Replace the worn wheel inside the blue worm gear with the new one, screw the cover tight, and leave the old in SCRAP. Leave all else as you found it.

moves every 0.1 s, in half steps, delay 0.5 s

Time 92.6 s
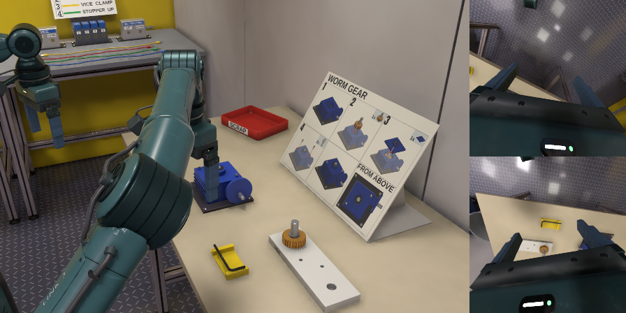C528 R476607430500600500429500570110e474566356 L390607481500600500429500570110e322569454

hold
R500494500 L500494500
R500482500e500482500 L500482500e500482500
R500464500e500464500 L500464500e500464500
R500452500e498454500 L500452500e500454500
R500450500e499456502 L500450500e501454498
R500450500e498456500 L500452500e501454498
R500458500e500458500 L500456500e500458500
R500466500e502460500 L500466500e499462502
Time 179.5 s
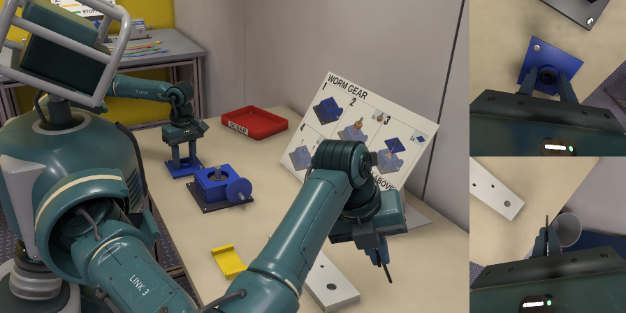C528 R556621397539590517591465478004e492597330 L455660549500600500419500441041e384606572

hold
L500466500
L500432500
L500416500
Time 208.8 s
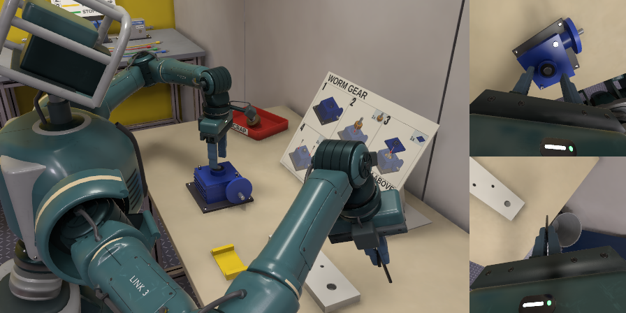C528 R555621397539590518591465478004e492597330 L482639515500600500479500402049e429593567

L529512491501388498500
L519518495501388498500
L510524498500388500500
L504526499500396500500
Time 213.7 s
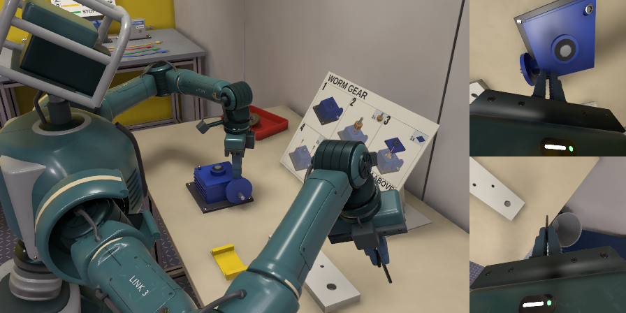C528 R555621397539590518591465478004e492597330 L495647510500600500510500600009e441599561

L498500499500450500509
L500500500500404500500
L500500500500380500500
L500500500500378500500
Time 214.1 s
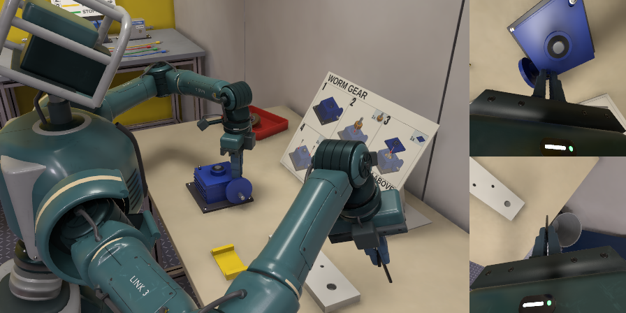C528 R556621397539590518591465478004e492597330 L495647510500600500531500595009e441599562

L500500500500378500500e498488500
L500500500502378500500
L500500500502380500500
L500500500500378500500
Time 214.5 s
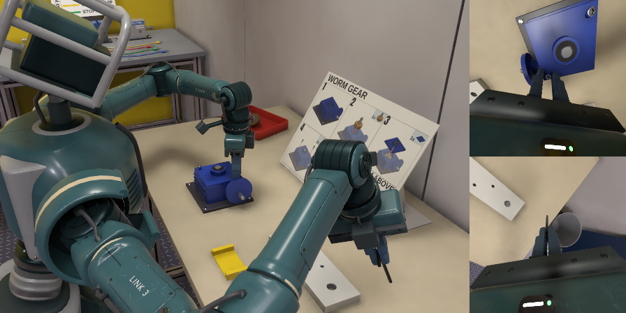C528 R555621397539590518591465478004e492597330 L495647510500600500496500600018e441599562

L500500500500380498500
L500500500501378498500
L500500500502378500500e501490498
L500500500500380500500
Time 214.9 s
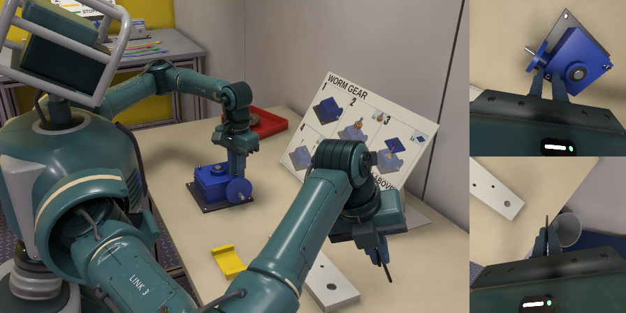C528 R555621397539590518591464478004e492597330 L495647510500600500420500560018e441598561

L500500500500378500500
L500500500502378500500e498490500
L500500500502380500500
L500498500502378500500
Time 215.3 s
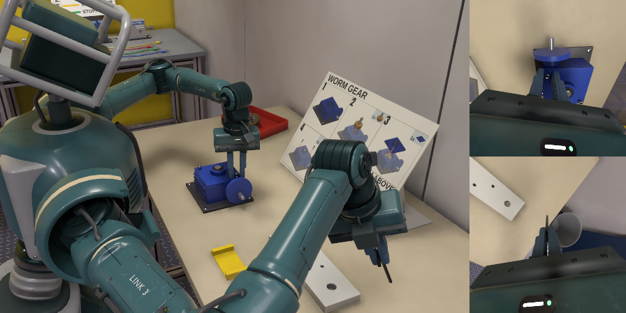C528 R555621397539590518591465478004e492597330 L495647510500600500401500485018e440597562

L500500502502378500500
L500500500501378498500e498484499
L500500500500378498500
L500500500500378500500
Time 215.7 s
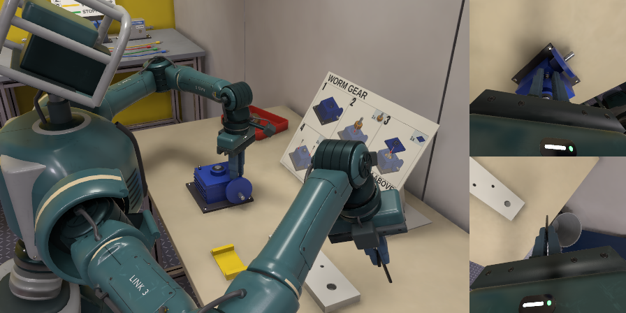C528 R555621397539590518591465478004e492597330 L495647510500600500450500413018e440595561

L500500500500378500500
L500500500502378500500
L500500500502378500500
L500500500500388500483e498484499
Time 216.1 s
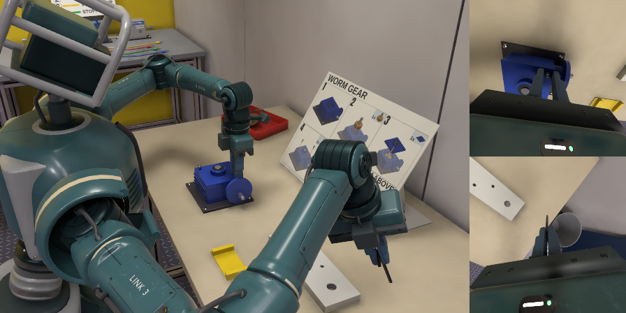C528 R555621397539590518591465478004e492597330 L495647510500600500537500407018e440593561

L500500500500430500500
L500500500500474500500
hold
L500500500500508500500
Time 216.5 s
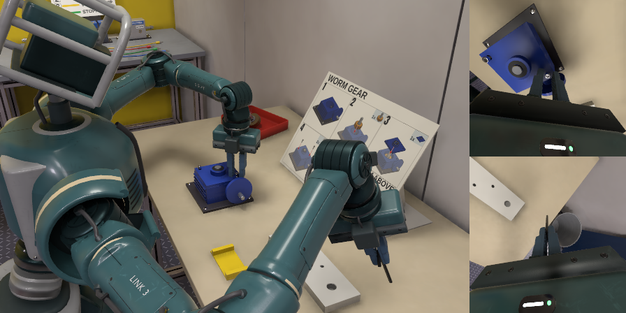C528 R555621397539590518591465478004e492597330 L495647510500600500598500481018e440591561

L500500500500550500500
L500500500500594500500
L500500498500618500500
L500500498498622500500
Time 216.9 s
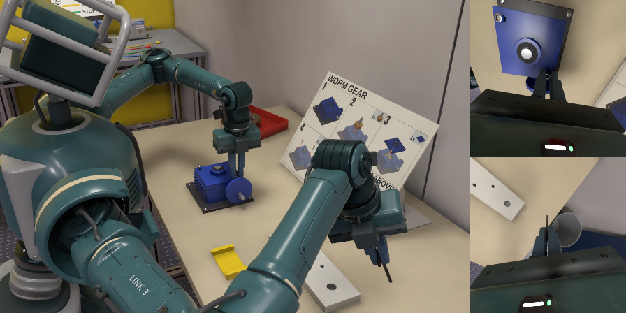C528 R555621397539590518591464478004e492597330 L495647510500600500594500535009e440589561

L500500498499622502500
L500500498499622502500
L500500498498622500500
L500500498498622500500e500502500
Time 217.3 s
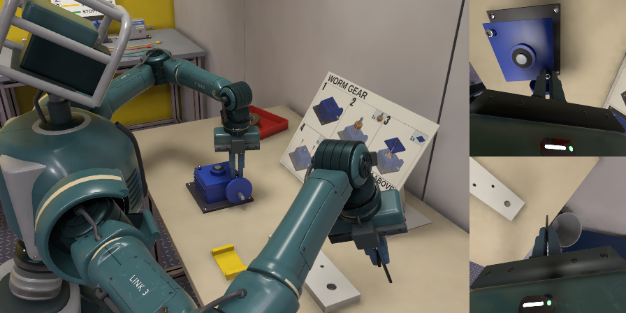C528 R555621397539590518591465478004e492597330 L495647510500600500599500512009e440590561

L500500498498620500500
L500500498498622500500
L500500498498622500500
L500500498498624500500
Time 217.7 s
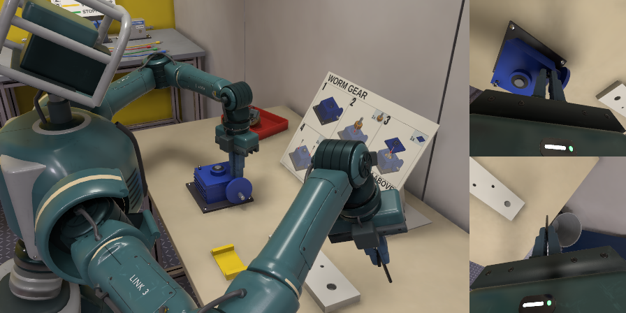C528 R555621397539590518591465478004e492597330 L495647510500600500563500422009e440593561

L500500498498622500500
L500500498499622502500e502504500
L500500498499622502500
L500500498498620500500
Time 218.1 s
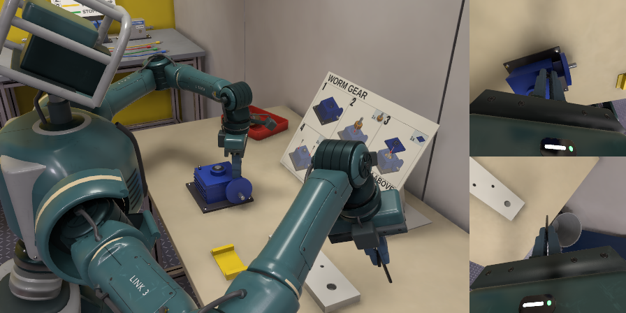C528 R555621397539590518591465478004e492597330 L495647510500600500479500402009e440595561

L500500498498622500500
L500500498499622502500
L500500498499622502500e502504500
L500500498499622502500
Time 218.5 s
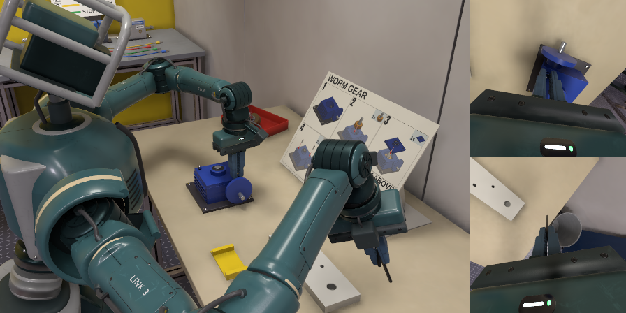C528 R555621397539590518591465478004e492597330 L495647510500600500410500456009e440596561

L500500498498624500500
L500502498498622500500
L500502498498622500500e500504500
L500502498499614502500
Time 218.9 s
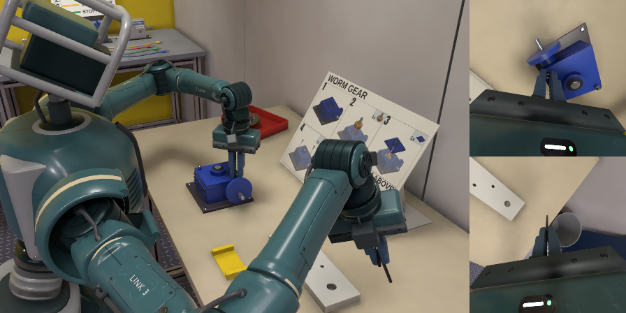C528 R555621397539590518591465478004e492597330 L495647510500600500409500542009e440598562

L500502498500572502500
L500502498500528500500
hold
hold
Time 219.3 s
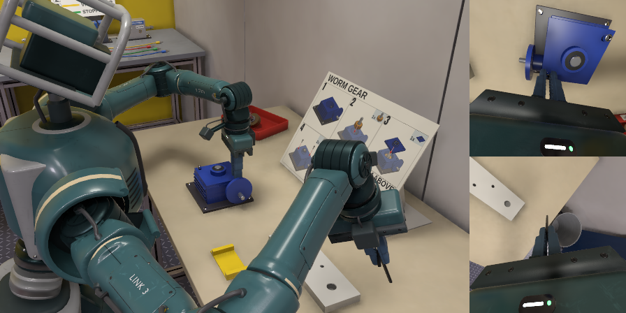C528 R555621397539590517591465478004e492596330 L495647510500600500477500597009e441600562

L500500498500450500510
L500500498500400500509
L500500500500378500500e501490498
L500500502500376500500
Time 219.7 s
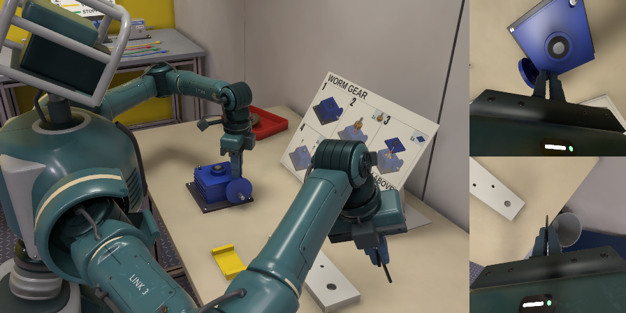C528 R555621397539590518591465478004e492597330 L495647510500600500531500595009e441600562

L500500502502378500500
L500500500502378500500
L500500500500378500500
L500500500500380498500e496488501
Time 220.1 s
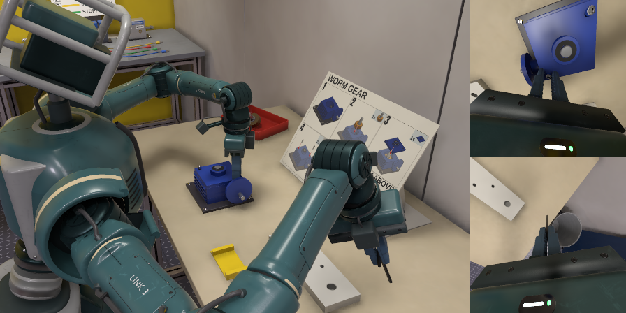C528 R555621397539590518591465478004e492597330 L495647510500600500509500600016e441600562

L500500500501378498500
L500500500502378500500
L500500500500378500500
L500500500500376500500
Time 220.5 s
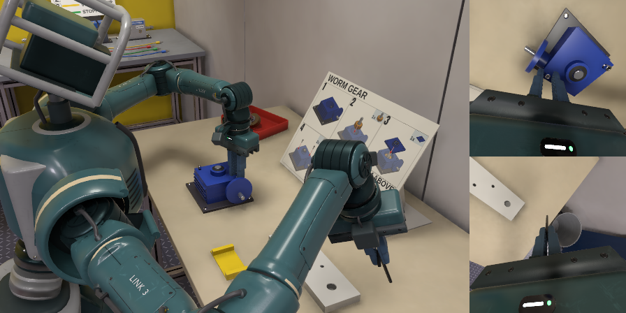C528 R555621397539590518591465478004e492597330 L495647510500600500427500568018e441598561

L500500500502376500500
L500500500502378500500e500484498
L500500500501378498500
L500500500501378498500
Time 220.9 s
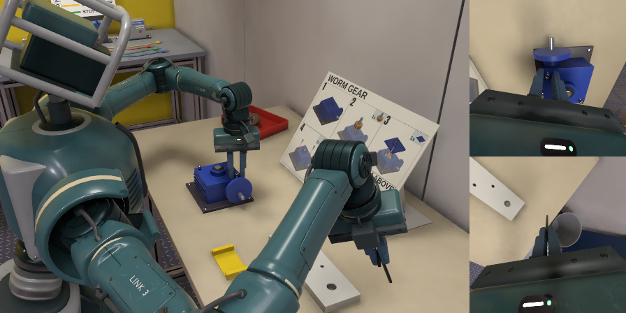C528 R555621397539590518591465478004e492597330 L495647510500600500403500475018e440596561

L500500500500378500500
L500500500500380500500
L500500500502378500500
L500500500502378500500
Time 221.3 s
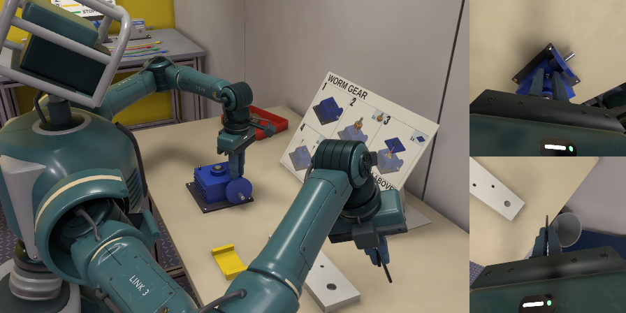C528 R555621397539590518591465478004e492597330 L495647510500600500460500408018e440595561

L500500500500380500500e498484499
L500500500500378500500
L500500500502376500500
L500500500502388500483
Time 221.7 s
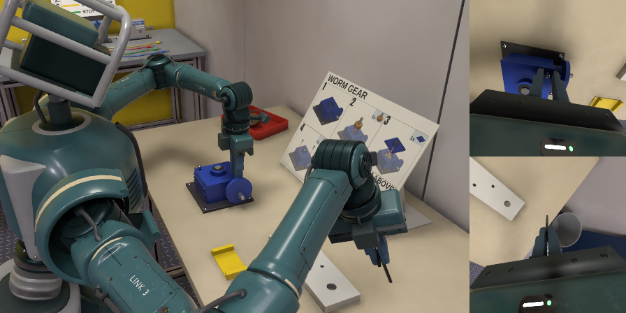C528 R555621397539590518591465478004e492597330 L495647510500600500536500407018e440593561

L500500500502430500500
L500500500500472500500
hold
L500500500500508500500
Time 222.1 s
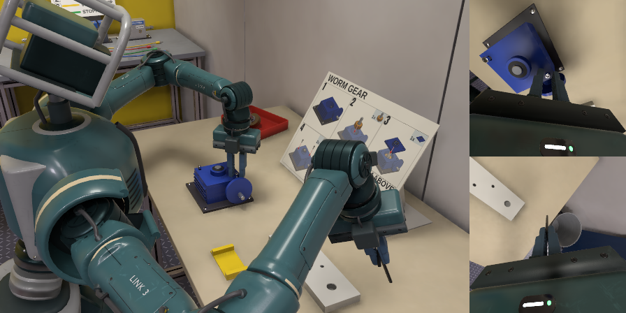C528 R555621397539590518591465478004e492597330 L495647510500600500596500470018e440591561

L500500500500550500500
L500500500498596500500
L500500500498618500500
L500500500500620500500e499506502
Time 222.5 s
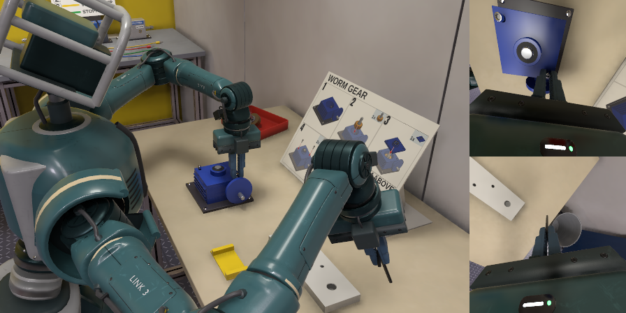C528 R555621397539590518591465478004e492597330 L495647510500600500594500535009e440590561

L500500500500620500500
L500500500498622500500
L500500500498624500500
L502500500500624500500
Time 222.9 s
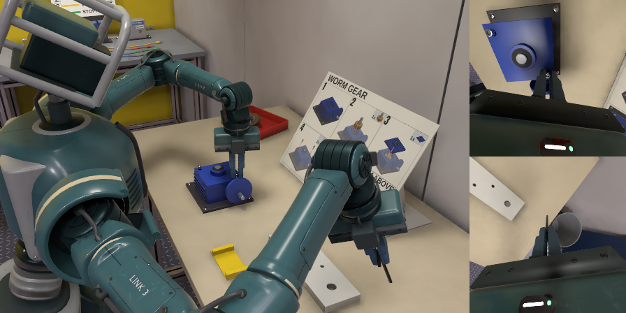C528 R555621397539590518591465478004e492597330 L495647510500600500600500500009e440591561

L502500500500622500500e502504500
L502500500498620500500
L502500500498622500500
L501500498498622500500
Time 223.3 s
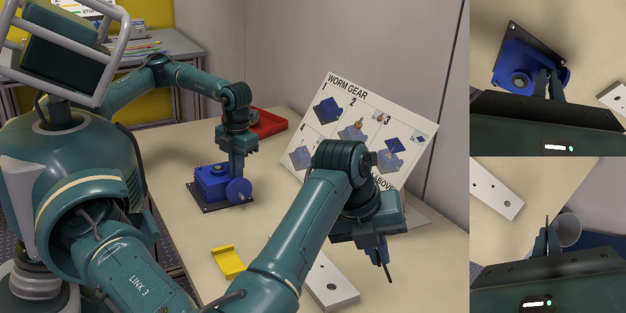C528 R555621397539590518591465478004e492597330 L494647510500600500571500430009e440593561

L501500498498620500500
L501500498498622500500e500500500
L501500498498622500500
L501500498498624500500
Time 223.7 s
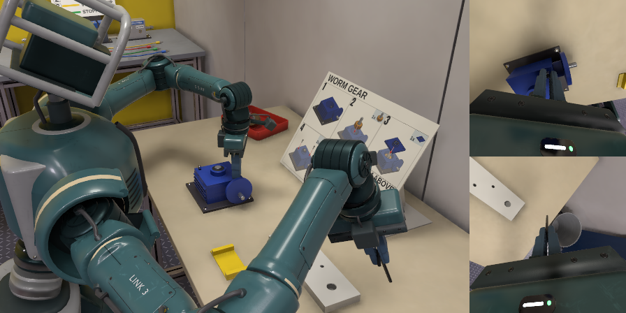C528 R555621397540590518591464478004e492597330 L494647510500600500489500401009e440595561

L500500498498624500500
L499502496498624500500
L499502496499620502500
L499502496499622502500
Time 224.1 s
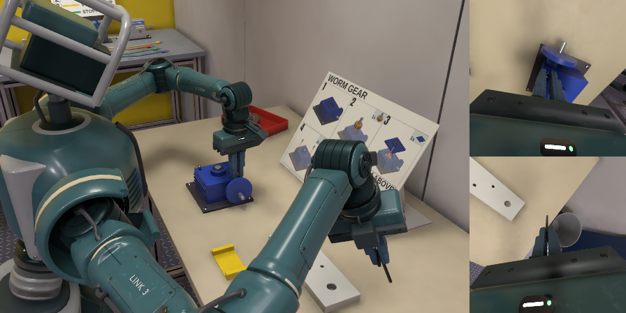C528 R555621397539590517591465478004e492597330 L495647510500600500410500455009e440596562

L499502496499622502500e500498500
L499502496499622502500
L498502499499622502500
L498502499498616500500
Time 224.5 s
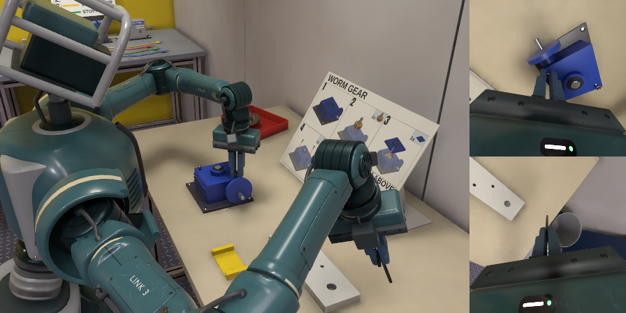C528 R556621397539590518591465478004e492597330 L495647510501600500409501542009e440598562

L498502499500572500500
L498502499500528502500
hold
hold
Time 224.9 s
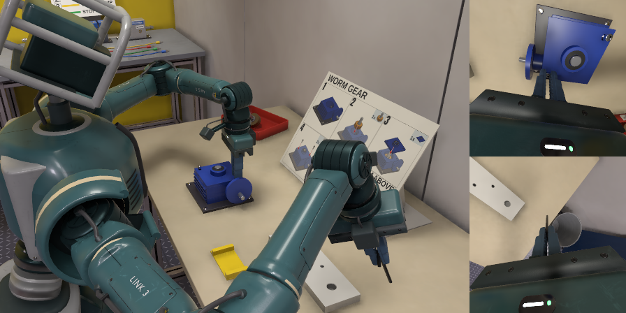C528 R555621397539590518591465478004e492597330 L495647510500600500466500594009e441599561

L498500499500450500510
L498500499500400500509
L500500500500378500500
L500500500500376500500e498488500
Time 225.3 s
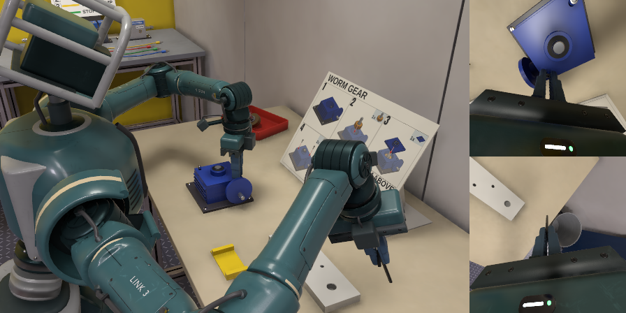C528 R556621397539590518591465478004e492597330 L495647510501600500531500595009e441600562

L500500500502376500500
L500500500502380500500
L500500500500380500500
L500500500500378500500
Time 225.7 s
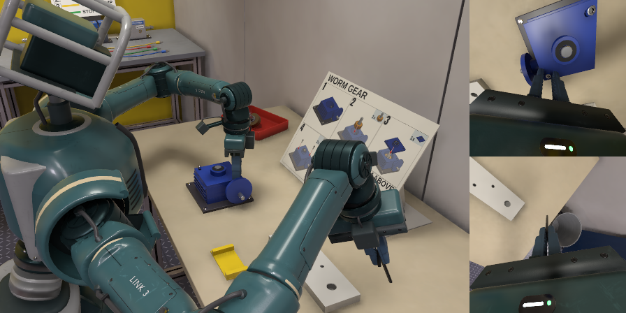C528 R555621397539590518591465478004e492597330 L495647510500600500497500600018e441600562

L500500500502378500500e498488500
L500500500501380498500
L500500500501378498500
L500500502500378500500
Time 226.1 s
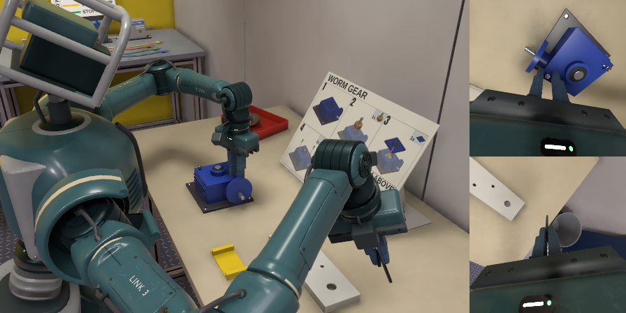C528 R555621397539590518591465478004e492597330 L495647510500600500426500568018e441598561

L500500500500378500500
L500500500502378500500
L500500500502378500500e498490500
L500500500501380498500
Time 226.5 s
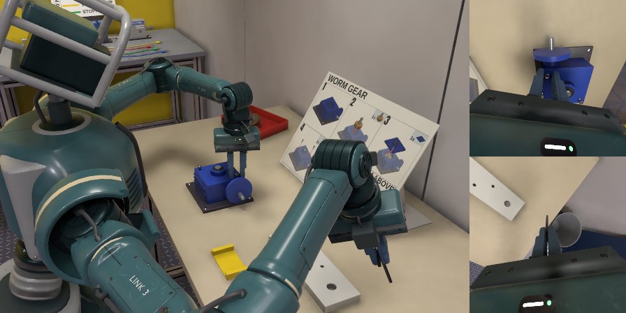C528 R555621397539590518591465478004e492597330 L495647510500600500401500486018e440596561

L500500500501378498500
L500500500500376500500e500488498
L500500500500380500500
L500500500502380500500
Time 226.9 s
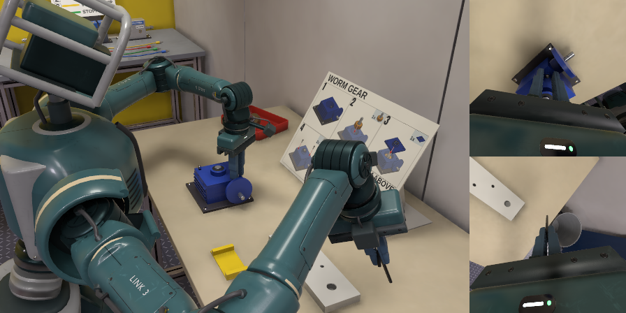C528 R555621397539590518591465478004e492597330 L495647510500600500460500408018e440596561

L500500500502378500500
L500500500500378498500
L500500500500378498500e498486499
L500500500500388500483
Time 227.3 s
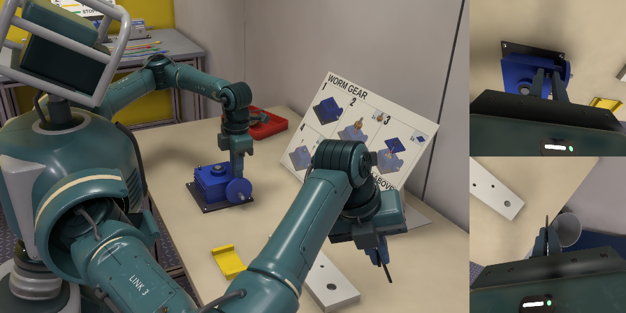C528 R555621397539590518591465478004e492597330 L495647510500600500547500412018e440593561

L500500500500428502500
L500502500500472500500
hold
L500502500500508500500
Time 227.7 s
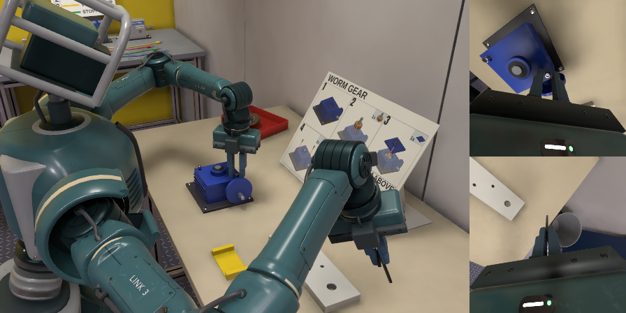C528 R555621397539590518591465478004e492597330 L495647510500600500598500482018e440592561

L500502500500550502500
L500502500500596500500
L500502500500618500500
L500502500498622500500
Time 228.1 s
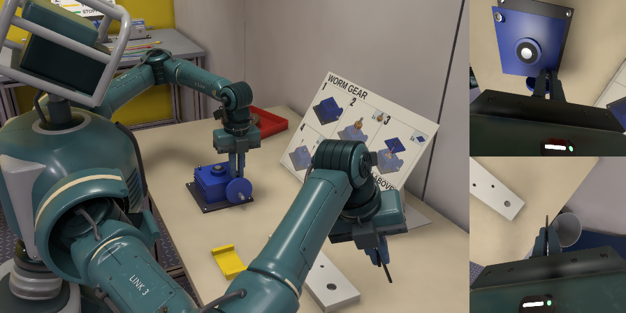C528 R555621397539590518591465478004e492597330 L495647510500600500594500535009e440590561

L500502500498622500500e500504500
L500502500500624500500
L500502500500624500500
L500502500498622500500
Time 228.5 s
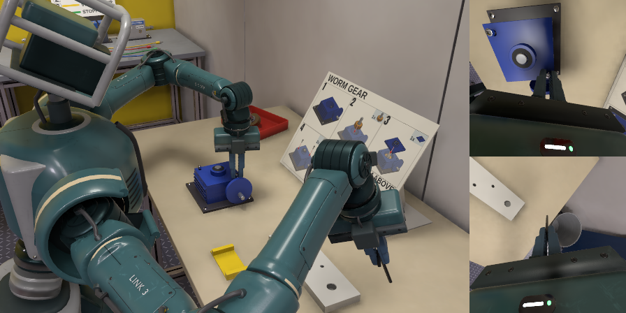C528 R555621397539590518591465478004e492597330 L495647510500600500600500501009e440591561

L502502500499620502500
L502502500498622500500
L502502500498624500500
L501502498498624500500e502506500
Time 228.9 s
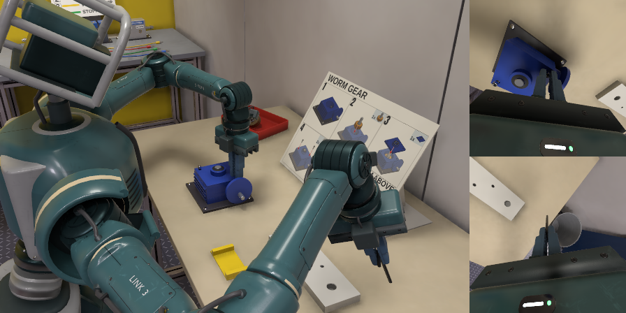C528 R555621397539590518591465478004e492597330 L494647510500600500563500422009e440593561

L501502498498622500500
L501502498498622500500
L501502498498622500500
L501502498498624500500e500502500
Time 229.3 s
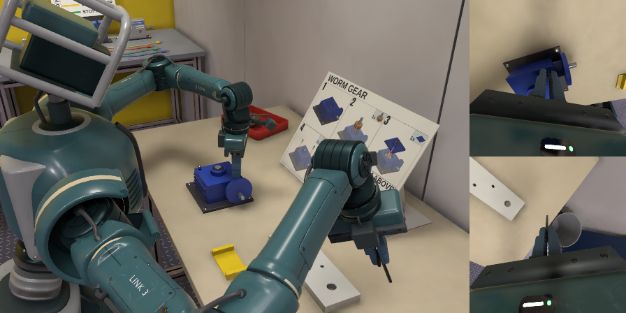C528 R555621397540590518591464478004e492597330 L494647510500600500479500402009e440595561

L500502498498622500500
L500502498499624502500
L499502496499622502500
L499502496499624502500
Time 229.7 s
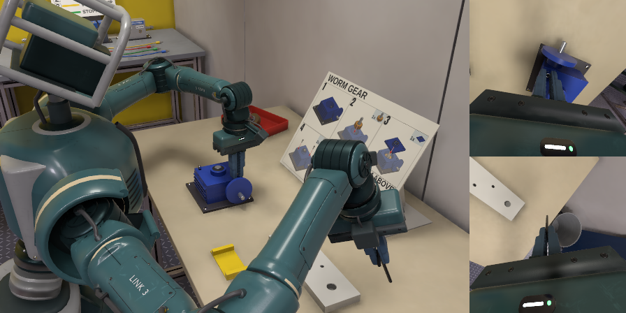C528 R555621397540590518591464478004e492597330 L495647510500600500416500446009e440597561

L499502496499622502500
L500502498499622502500e502504500
L500502498499622502500
L498502499498616500500
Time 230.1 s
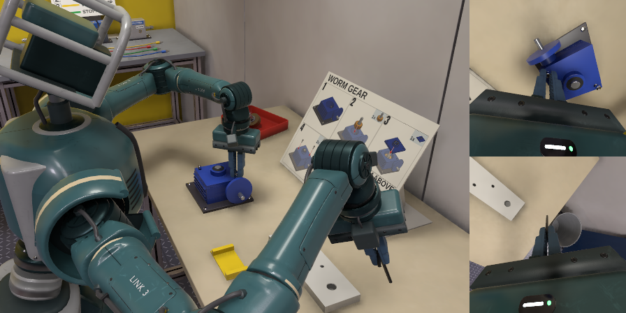C528 R555621397539590518591465478004e492597330 L495647510501600500409500542009e440598562

L498502499498572500500
hold
L498502499500504502500
hold
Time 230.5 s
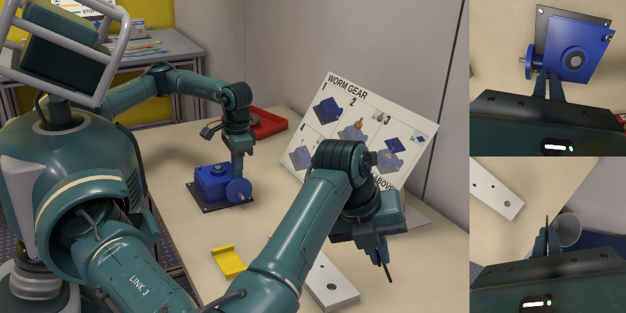C528 R556621397539590518591465478004e492597330 L495647510500600500476500597009e441599561

L498502499500490502510
L498502499500450500509
L500502498500404500500e498490500
L500502500500382500500
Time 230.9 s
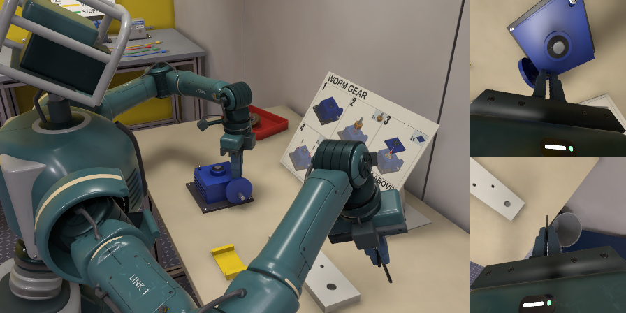C528 R555621397539590518591465478004e492596330 L495647510501600500531500595009e441600562

L502502501502376500500
L502502501502376500500
L500502502500380500500
L500502502500378500500
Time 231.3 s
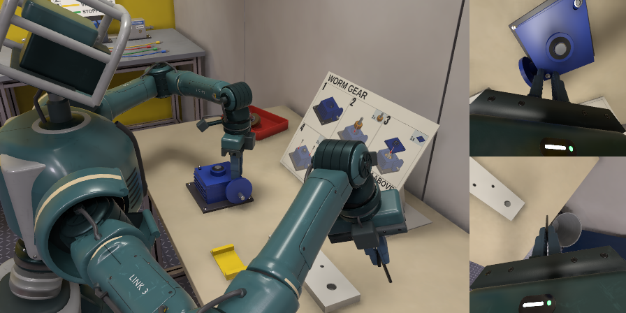C528 R555621397539590518591465478004e492596330 L495647510500600500525500597017e441600562

L500502502502378500500e498490500
L500502502502376500500
L500502502502378500500
L500502502502378500500
